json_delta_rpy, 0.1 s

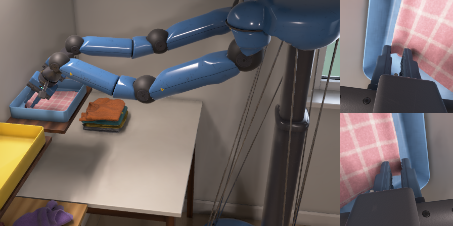R 851 14 353, 62 7 -78, 78 -6 62, 17. L 853 146 353, 62 -7 -78, -78 -5 -62, 18. Base. Camera 117 1610 1232, 12 -85 -51, -99 -14 0

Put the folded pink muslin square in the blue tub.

{"right": {"position": {"x": 3.5, "y": 0.1, "z": 0.3}, "rotation": {"roll": -0.2, "pitch": -0.9, "yaw": -0.2}}, "left": {"position": {"x": 3.7, "y": 0.3, "z": 0.3}, "rotation": {"roll": -0.1, "pitch": -1.0, "yaw": 0.0}}}
